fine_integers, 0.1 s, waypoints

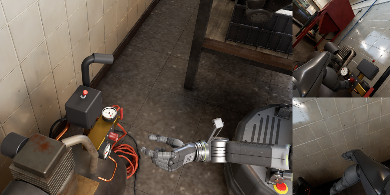R 555 -83 770, 48 67 -56, 85 -51 12, 96, tips 15 -12 123, 21 106 124, 4 106 125, -13 107 122, -28 104 102. L 510 339 452, 100 1 1, 1 -95 -30, 34, tips 14 -13 124, 15 -80 125, 6 -43 74, -10 -40 66, -21 -39 59. Camera 356 873 1211, 22 -66 -72, -93 -36 5
55525,-8263,77042,-21248,-12988,-12184,9600,1496,-1203,12307,2111,10565,12424,395,10633,12532,-1254,10669,12162,-2815,10436,10223,50997,33866,45244,-20472,3093,-20564,3381,1442,-1298,12394,1515,-8031,12536,649,-4325,7398,-950,-4003,6596,-2146,-3934,5940

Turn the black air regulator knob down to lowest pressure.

done
